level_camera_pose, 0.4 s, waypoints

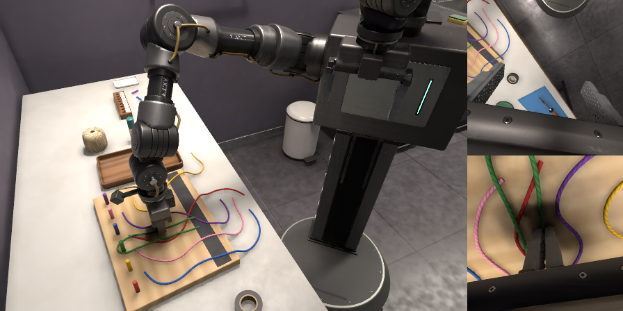R -191 708 547, 0 100 0, -41 0 91, 4. L 236 334 541, 0 100 0, 93 0 -36, 110. Camera 743, 0 64 76, 100 0 0
R452677387500600500459500591004 L559583385500600500593500464110

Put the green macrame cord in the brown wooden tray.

R452674387500600500459500591000
